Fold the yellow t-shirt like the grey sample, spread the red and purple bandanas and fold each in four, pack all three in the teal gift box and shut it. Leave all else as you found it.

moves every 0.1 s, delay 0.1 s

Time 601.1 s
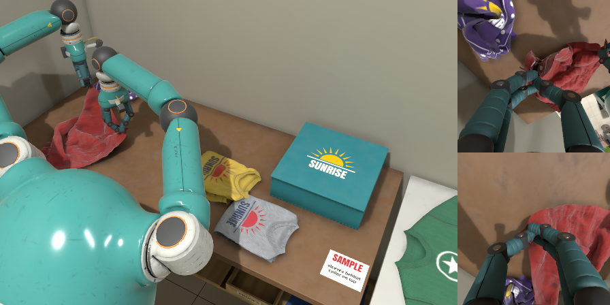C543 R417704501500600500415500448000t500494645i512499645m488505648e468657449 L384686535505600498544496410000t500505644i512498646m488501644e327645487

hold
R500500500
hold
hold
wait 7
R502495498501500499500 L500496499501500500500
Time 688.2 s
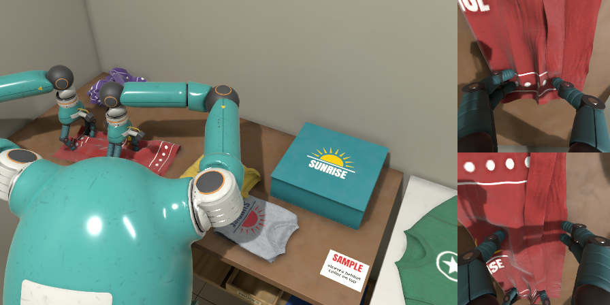C543 R420721483499600498463498407090t500444645i512551647m488551647e494667481 L379721505501600501452502412059t500539645i512462647m488463647e313663468

R499502499499500500500
Rt500506501 Li500502500m500502500
hold
Rt500505500 Lt500501500i500502500m500502500
Rt500505500
R500502499
Lt500500501
hold
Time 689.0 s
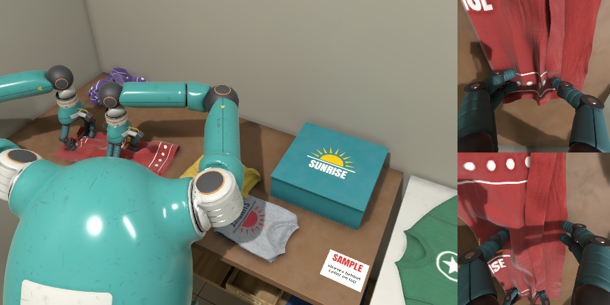C543 R420721483499600499463498407085t500449645i512551647m488551647e494667481 L378721505500600501452501412055t500537646i512464647m488466647e313663468

hold
Rt500502500 Li500502500m500501500
hold
Lm500501500
Rt500501501 Lt500499500m500501500
hold
R500501500t500507500i500494500m500494500 Lt500497500i500503500m500503500
R500499500t500512500i500488500m500488500 L500499501t500493499i500506499m500506499
R500496500i500488500m500488500 L500497501t500488497i500510498m500510498
R500494500t500507500i500488500m500488500 L500494500t500486497i500511498m500511498
R500492500t500504500i500488500m500488500 L500491500t500488497i500510498m500510498
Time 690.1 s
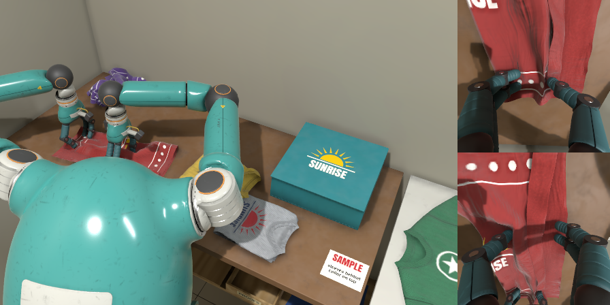C543 R420720483499600498463498407064t500459646i512540647m488540647e494667481 L378720505501600501452501412038t500528644i512473646m488474645e313663468

R500490500t500506500i500489500m500489500 L500490500t500503502i500497501m500496501
R500489500t500511500i500495500m500495500 L500490500t500507503
R500493500t500502500 L500492500i500494502
R500497500t500507499i500493499m500493499
Rt500502500i500499500m500499500
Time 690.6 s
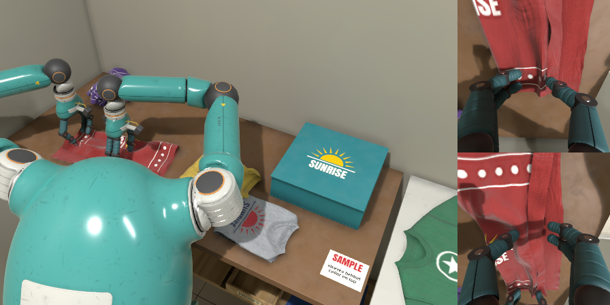C543 R420716482499600498463497407046t500467646i512530647m488530647e494665481 L378715505501600501452502412039t500528645i512472646m488472646e313662468

Rt500507499i500496499m500496499 Lm500500501
Rt500501500i500501500m500501500 L500500500
hold
hold
R503498501 L500499501
R508495504 L500498504
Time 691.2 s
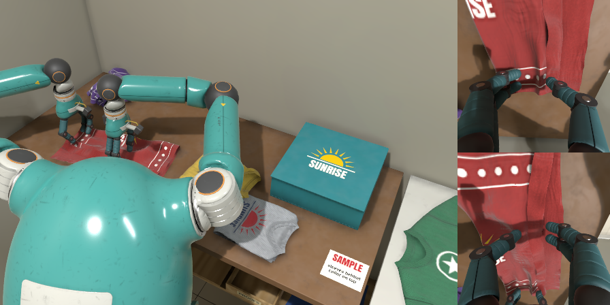C543 R420716482499600498463497407039t500471645i512527646m488527646e494664481 L378715505501600501452502412040t500529646i512472647m488472647e313662468

R513493506i500501500 L501497506
R516493507 L501496506
R518493508 L501496507
R520493508 L501496508
R521494509 L500497509
